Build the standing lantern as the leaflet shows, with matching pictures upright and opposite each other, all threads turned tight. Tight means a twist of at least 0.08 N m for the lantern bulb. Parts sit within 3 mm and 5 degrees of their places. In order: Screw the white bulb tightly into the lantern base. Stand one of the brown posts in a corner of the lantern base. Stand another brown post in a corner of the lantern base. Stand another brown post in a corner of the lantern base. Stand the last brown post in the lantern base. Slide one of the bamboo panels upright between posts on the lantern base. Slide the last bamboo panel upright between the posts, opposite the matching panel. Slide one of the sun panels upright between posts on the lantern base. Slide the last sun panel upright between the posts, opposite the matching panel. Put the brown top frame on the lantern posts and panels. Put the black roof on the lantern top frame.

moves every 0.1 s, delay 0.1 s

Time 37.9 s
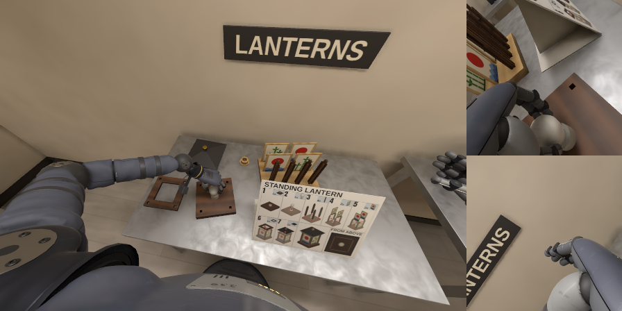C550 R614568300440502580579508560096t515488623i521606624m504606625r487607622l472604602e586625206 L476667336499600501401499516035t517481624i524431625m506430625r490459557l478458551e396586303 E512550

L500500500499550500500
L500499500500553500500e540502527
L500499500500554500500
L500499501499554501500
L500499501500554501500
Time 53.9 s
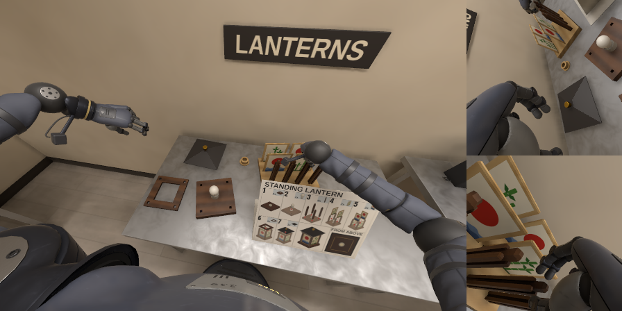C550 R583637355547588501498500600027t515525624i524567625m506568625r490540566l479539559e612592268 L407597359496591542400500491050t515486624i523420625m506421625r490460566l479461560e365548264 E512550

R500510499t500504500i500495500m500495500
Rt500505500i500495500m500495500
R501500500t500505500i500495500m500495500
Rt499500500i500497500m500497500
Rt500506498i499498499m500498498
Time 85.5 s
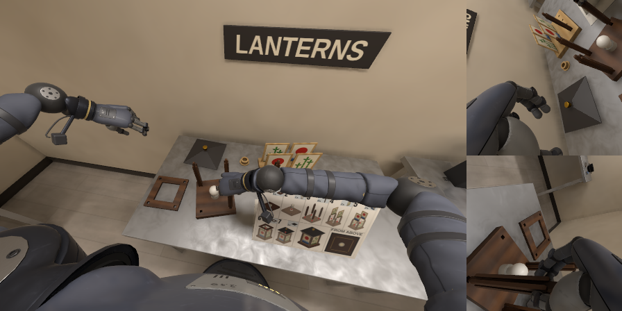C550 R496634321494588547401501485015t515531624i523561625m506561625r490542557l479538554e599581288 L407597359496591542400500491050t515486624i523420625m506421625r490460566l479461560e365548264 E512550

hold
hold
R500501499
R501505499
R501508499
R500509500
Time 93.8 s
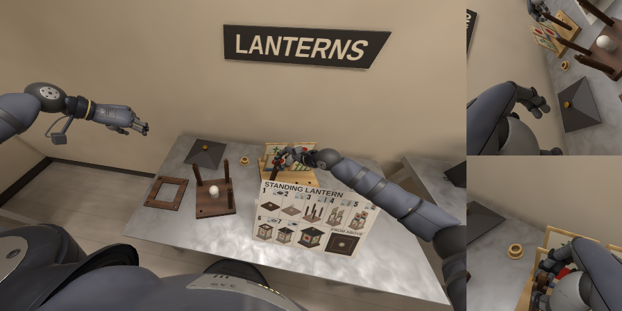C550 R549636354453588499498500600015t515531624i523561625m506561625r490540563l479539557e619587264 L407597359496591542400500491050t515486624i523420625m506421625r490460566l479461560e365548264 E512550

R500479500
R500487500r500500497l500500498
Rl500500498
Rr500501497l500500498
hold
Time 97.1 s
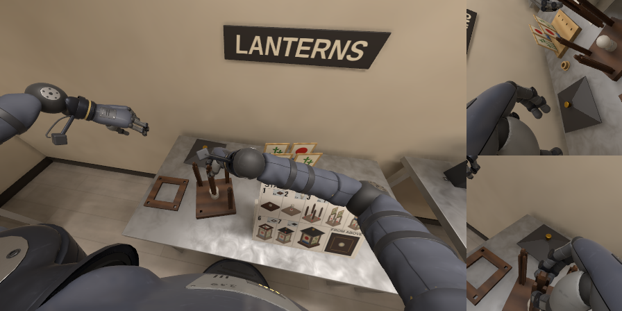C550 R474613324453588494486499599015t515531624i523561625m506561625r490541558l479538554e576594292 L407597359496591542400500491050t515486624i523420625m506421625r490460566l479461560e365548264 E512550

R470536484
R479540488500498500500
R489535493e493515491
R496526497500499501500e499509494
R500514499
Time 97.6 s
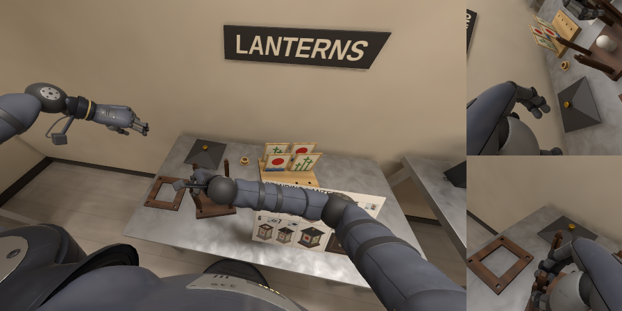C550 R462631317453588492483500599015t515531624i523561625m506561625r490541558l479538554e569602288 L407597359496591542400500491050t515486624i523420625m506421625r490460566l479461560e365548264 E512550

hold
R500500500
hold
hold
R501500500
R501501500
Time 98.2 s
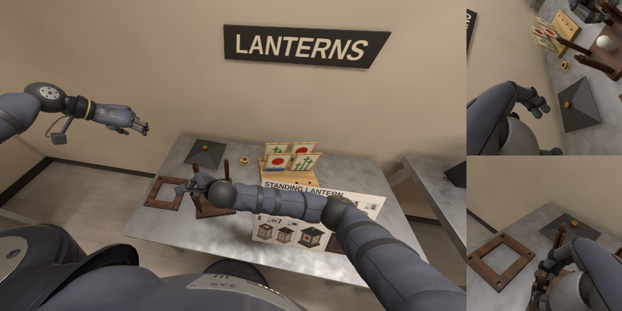C550 R462634317453588492483500598015t515531624i523561625m506561625r490541558l479538554e569603287 L407597359496591542400500491050t515486624i523420625m506421625r490460566l479461560e365548264 E512550

R501505500
R500508500
R500509500
R500509500
R501510499
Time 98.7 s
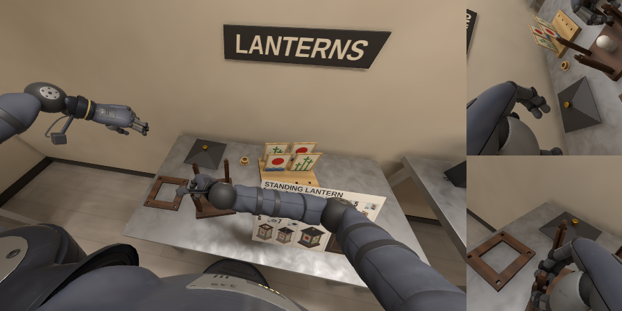C550 R462637317453588492483500598015t515531624i523561625m506561625r490541558l479538554e569605286 L407597359496591542400500491050t515486624i523420625m506421625r490460566l479461560e365548264 E512550

R501509499
R501505500
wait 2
R500501500t500507498i500497499m500497499
Rt499500500i500499500m500499500
Rt500498500i500501500m500502500
Rt500498500i500503500m500503500
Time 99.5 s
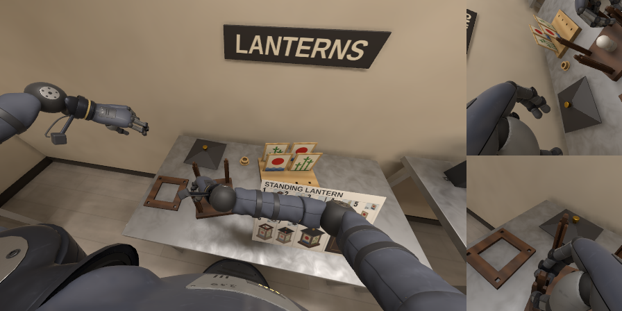C550 R462640317453588492483500598017t515529625i524562626m506561625r490541558l479538554e569606285 L407597359496591542400500491050t515486624i523420625m506421625r490460566l479461560e365548264 E512550

Rt500497500i500504500m500504500
Rt500497500i500504500
Rt500499500m500503500r500500503l500500502
Rr500500504
Rr500499503l500501504
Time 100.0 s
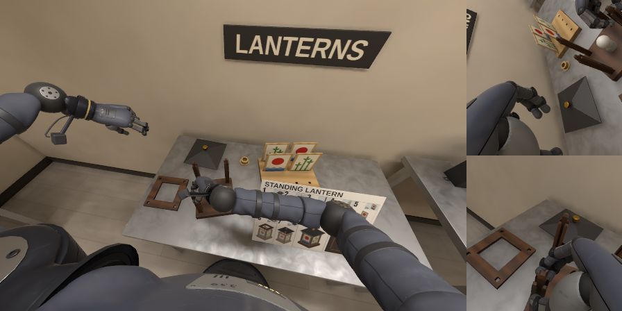C550 R462641317453588492483500598025t515527624i524566626m506566625r490541560l479538556e569606285 L407597359496591542400500491050t515486624i523420625m506421625r490460566l479461560e365548264 E512550

Rr500500502
Rr500500502l500501503
Rr500500502
Rr500500502
R500499500r500500502
Rr500500502e500500503 Le500505500
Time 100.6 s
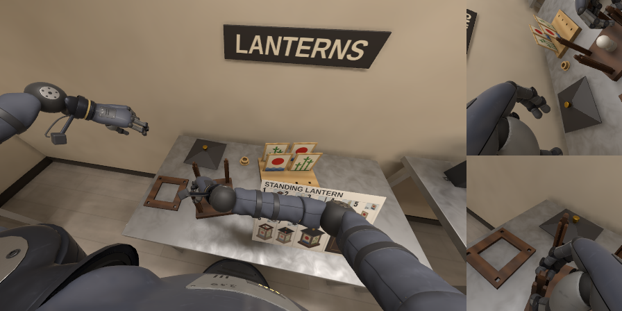C550 R462640317453588492483500598025t515527624i524567626m506567625r490541564l479539559e569606285 L407596359496591542400500491050t515486624i523420625m506421625r490460566l479461560e365548264 E512550

R500499500e500503505 L500499500e500510500
Rr500500501e500508505 Le500513500
Re499510506 Le500516500
Re499511506 Le500518501
Re499511506 L501499500e500518501
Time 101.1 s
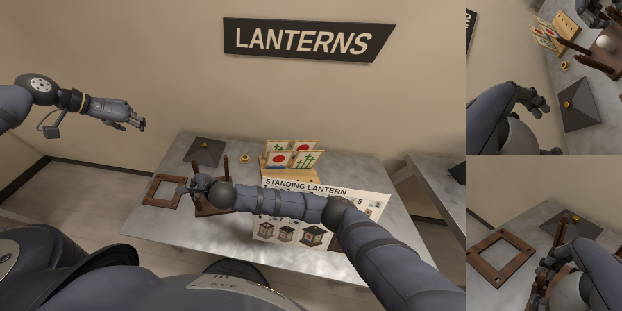C550 R462633317453588492483500598025t515527624i524567626m506567625r490541566l479539559e569603287 L407589359496591542400500491050t515486624i523420625m506421625r490460566l479461560e365549264 E512550

Re498511506 Le500517502
R500500500e499509505 Le500515502
Re499507504 L500500500e500512501
R500500500 L500500500e500507501
hold
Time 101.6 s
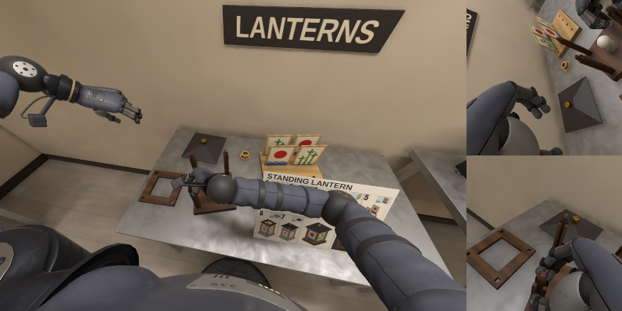C550 R462626317453588492482500598025t515527624i524567626m506567625r490541566l479539559e568600290 L407582359496591542400500491050t515486624i523420625m506421625r490460566l479461560e365548265 E512550

hold
hold
hold
R501490500t500498500i500502500m501502500
R501478500
R503473500m500502500
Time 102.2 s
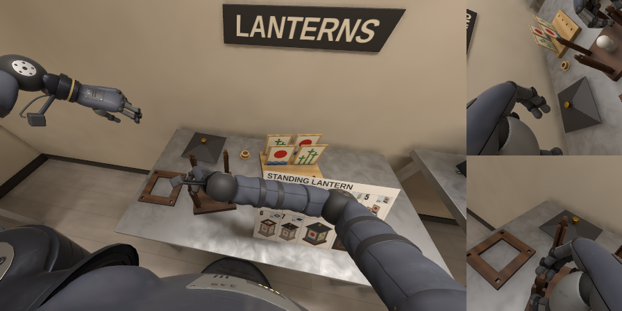C550 R462621317453588492483500598028t515525624i524568626m507568625r490541566l479539559e568598291 L407582359496591542400500491050t515486624i523420625m506421625r490460566l479461560e365548265 E512550

R507475500500500499500
R520479504500500498500
R532482509501500497500e525484504
R540486515501501493500e529480505
R542487520501502490500e526477505
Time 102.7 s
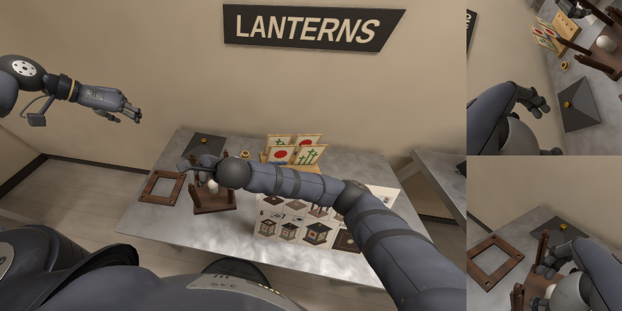C550 R472611320456590493483499599029t515525624i524568626m506569625r490541566l479539559e574593293 L407582359496591542400500491050t515486624i523420625m506421625r490460566l479461560e365548265 E512550

R542489524502502489500e525478503
R541492526502502489500e523478502
R540494528501502489500
R540495529501502489500
R540496530501502488500
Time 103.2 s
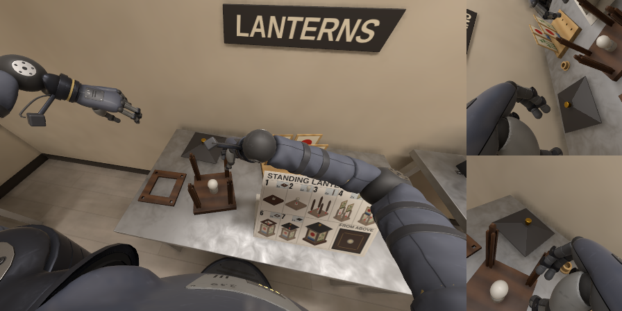C550 R498606336477597497487500599029t515525624i524568626m506569625r490541566l479539559e589579295 L407582359496591542400500491050t515486624i523420625m506421625r490460566l479461560e365548265 E512550

R539498531501502488500
R537499532501502489500
R537501533502502489500
R537502534502502489500e508486500
R536504534501502489500e505484502
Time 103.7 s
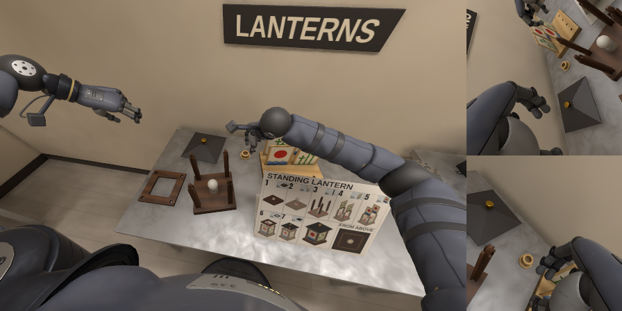C550 R519606354498600500491500600029t515525624i524568626m506569625r490541566l479539559e595571295 L407582359496591542400500491050t515486624i523420625m506421625r490460566l479461560e365548265 E512550

R536505534501502488500e502488502
R536506534501502488500e500492502
R535508534501502489500
R535510534501502489500
R534512534501502489500
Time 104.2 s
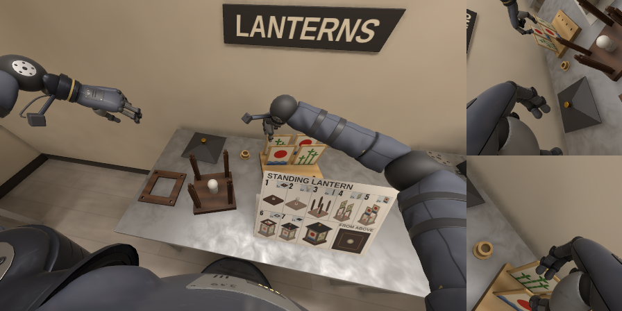C550 R540610373520598501494501600029t515525624i524568626m506569625r490541566l479539559e594567296 L407582359496591542400500491050t515486624i523420625m506421625r490460566l479461560e365548265 E512550

R533514533501502488500
R532516532501502489500
R529517529501501490500
R523517521501501492500e488502505
R515515513501501494500e491502503
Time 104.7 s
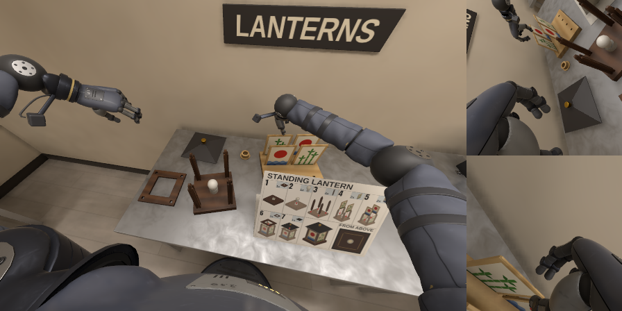C550 R557619389538592500498501600029t515525624i524568626m506569625r490541566l479539559e587567300 L407582359496591542400500491050t515486624i523420625m506421625r490460566l479461560e365548265 E512550

R507508506e495501502
R501503501501500499500
R500500500
hold
R500502500t500505500i500495500m500496500
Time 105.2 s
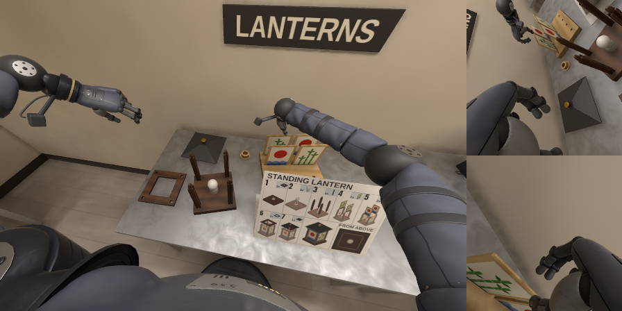C550 R559621391541591501498500600029t515525624i524568626m506569625r490541566l479539559e586567300 L407582359496591542400500491050t515486624i523420625m506421625r490460566l479461560e365548265 E512550

R499510500t500506500m500495500
R499519499i500494500m500495500
R499522499t500505500i500494500m500495500
R499520500t500504500i500494500m500495500
R500512500t500504500i500494500m500495500
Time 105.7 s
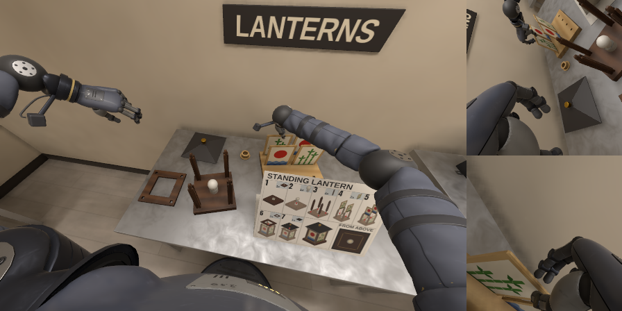C550 R558630391541591501498500600013t515533625i524560626m506561625r490541566l479539559e584572300 L407582359496591542400500491050t515486624i523420625m506421625r490460566l479461560e365548265 E512550

R500504500t500505500i500494500m500495500
Rt500505500i500494500m500495500
Rt500505500i500494500m500495500
Rt500500499i500498499m500495500
Rt500504499i499496499m500499500
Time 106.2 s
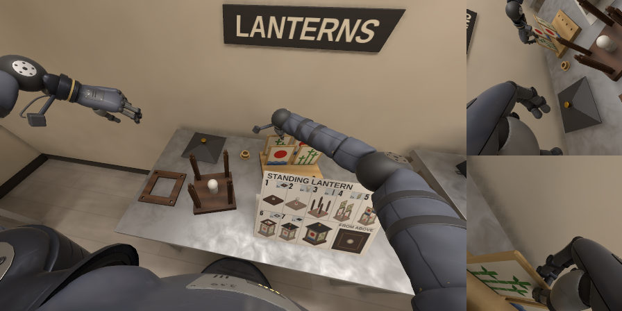C550 R558631391541591501498500600003t515536625i524553626m506554626r490541566l479539559e583572300 L407582359496591542400500491050t515486624i523420625m506421625r490460566l479461560e365548265 E512550

Rt501510497i498494498m500498498r500500499l500500499
R501499500t502516495i498492497m500496497r500500497l500500497
R501493499t502516494i498491496m500495496l501500497
R500486499t502516494i498490496m500494497r500500497
R500481500r500500497l501501498
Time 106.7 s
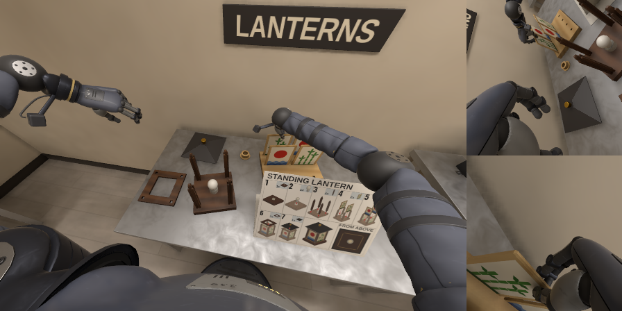C550 R558628391541591501498500600000t515538624i525553626m507554624r491541563l479539557e584571300 L407582359496591542400500491050t515486624i523420625m506421625r490460566l479461560e365548265 E512550

R500479500t501515495l500500498
R500481500r499500497l500500498
R499485500i497491497l500500498
R500492500t502515495r500501497l500501498
hold
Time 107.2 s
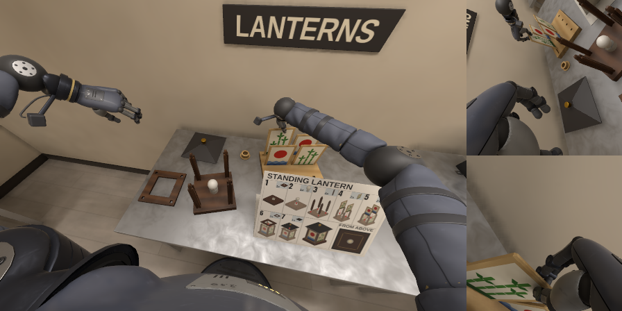C550 R558620391541591501498500600000t515538624i525552626m507554625r490541559l479540553e586568300 L407582359496591542400500491050t515486624i523420625m506421625r490460566l479461560e365548265 E512550

Rr500501498l500501498
hold
Rr499501499l501499501
Rl501499501
hold
Rl501499501
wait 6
R492491498500496500500e502493501
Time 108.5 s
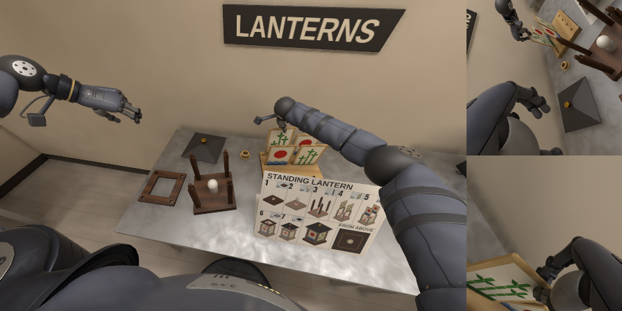C550 R558620391541591501498500600000t515538624i525552626m507554625r490542557l479539553e586568300 L407582359496591542400500491050t515486624i523420625m506421625r490460566l479461560e365548265 E512550

R483482496500492500500e504490500
R474475494501487500500e504489501
R467471491501484500500e504487501
R464468489500483500500
R464467487500482501500
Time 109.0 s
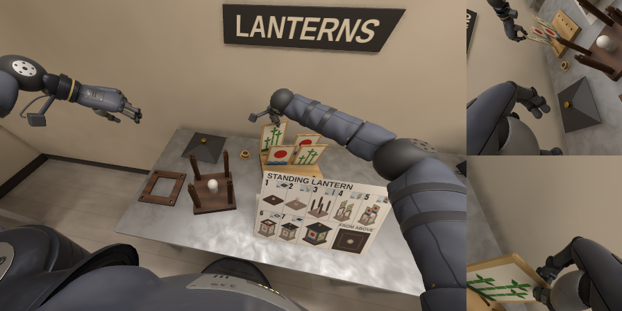C550 R543606387540591512474499596000t515538624i525552626m507554625r490542557l479539553e587561301 L407582359496591542400500491050t515486624i523420625m506421625r490460566l479461560e365548265 E512550

R465467484500482501500
R466466482500482501500
R467467480500482501500
R467468479501483501500e502484500
R467470477500483501500
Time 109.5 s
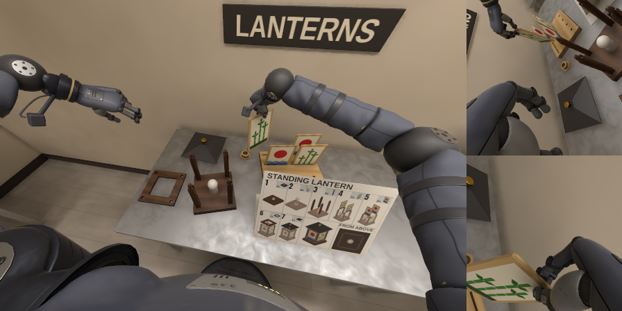C550 R524588378532591526443497582000t515538624i525552626m507554625r490542557l479539553e589554301 L407582359496591542400500491050t515486624i523420625m506421625r490460566l479461560e365548265 E512550

R467471475500482501500
R467473473500482501500
R466476472500482501500
R464480471500482501500
R462484471500482501500
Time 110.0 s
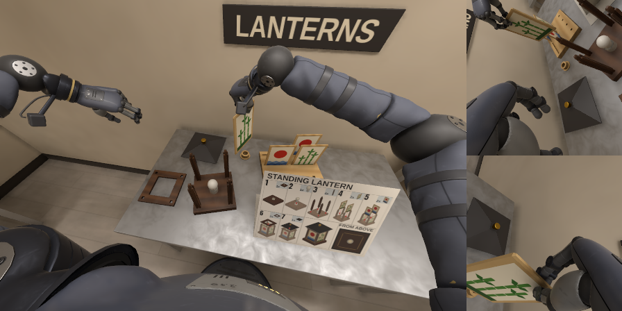C550 R507575365522591534421496561000t515538624i525552626m507554625r490542557l479539553e587549301 L407582359496591542400500491050t515486624i523420625m506421625r490460566l479461560e365548265 E512550

R461487471500482501500
R460489472500482501500e485493505
R460493473500483501500
R459496473499483501500
R457500474499482501500
